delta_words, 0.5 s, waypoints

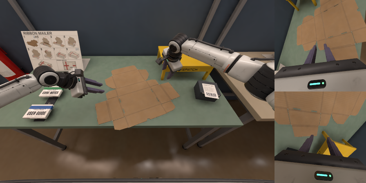R 189 443 531, 7 92 38, -34 -34 88, 61. L -210 451 406, 43 77 47, 34 34 -88, 33. Base. Head 0 50. Camera 578, 0 76 64, 100 0 0

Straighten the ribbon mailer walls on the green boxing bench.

R left 9 down 55 away 24 tipaway 0 close 61 L left 4 down 46 away 10 tipaway 0 close 33 E500500
